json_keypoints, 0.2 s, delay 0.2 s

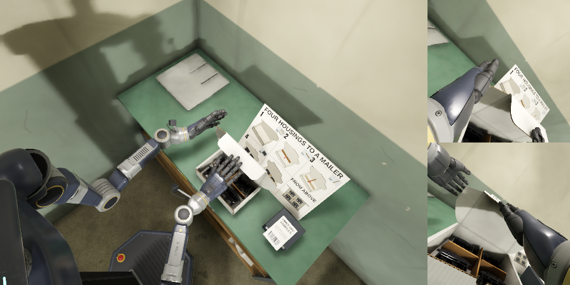R 550 5 957, 75 6 -66, 66 5 75, 30, tips 55 104 75, 27 144 97, 4 153 103, -17 142 100, -40 123 85. L 643 135 1025, 47 -88 -3, -88 -47 5, 28, tips 56 -104 74, 27 -143 97, 5 -150 106, -17 -145 98, -39 -121 88. Base. Camera 275 -213 1906, 32 33 -89, 75 -66 2
{"right": {"points": [459.9, -2.6, 1036.3, 533.1, 3.4, 938.2, 565.9, 6.0, 975.4], "thumb": [55.4, 103.8, 74.7], "index": [27.4, 143.9, 96.7], "middle": [4.2, 152.9, 102.7], "ring": [-17.0, 142.4, 100.4], "little": [-39.6, 123.1, 85.0]}, "left": {"points": [586.6, 241.3, 1028.4, 621.9, 124.1, 1026.5, 664.0, 146.6, 1024.1], "thumb": [55.5, -103.9, 73.9], "index": [26.7, -143.4, 96.6], "middle": [4.5, -150.0, 106.3], "ring": [-17.5, -145.1, 97.5], "little": [-39.2, -120.9, 87.9]}, "base": [0.0, 0.0, 0.000]}

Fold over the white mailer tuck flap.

{"right": {"points": [485.6, -2.1, 1088.7, 533.1, 1.8, 975.9, 573.5, 5.4, 1003.8], "thumb": [55.8, 103.8, 74.3], "index": [27.4, 144.8, 95.0], "middle": [4.2, 152.9, 101.7], "ring": [-18.0, 142.1, 100.8]}, "left": {"points": [586.2, 241.3, 1028.5, 621.5, 124.2, 1026.5, 663.6, 146.6, 1024.1], "thumb": [55.6, -103.9, 73.9], "index": [26.7, -143.5, 96.5], "middle": [4.5, -153.1, 102.2], "ring": [-17.5, -144.6, 97.8], "little": [-40.2, -122.9, 84.9]}, "base": [-0.1, 0.0, 0.000]}
